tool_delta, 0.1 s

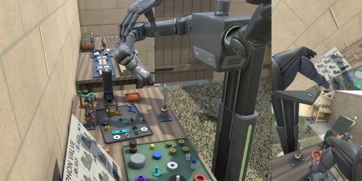R 47 465 1115, 25 93 27, 72 1 -70, 16, tips 15 19 91, 14 58 92, 5 38 53, -8 36 47, -18 35 43. L 8 139 683, 0 100 0, 96 0 28, 81, tips 13 10 103, 18 -89 104, 3 -90 105, -11 -90 102, -24 -88 86. Base. Camera 1522, -1 40 91, 100 3 0

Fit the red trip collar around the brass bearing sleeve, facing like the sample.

R538518515515501461485t500505498i501492497m500500501r500500500l500500500 L500500500500500500500 B500500500
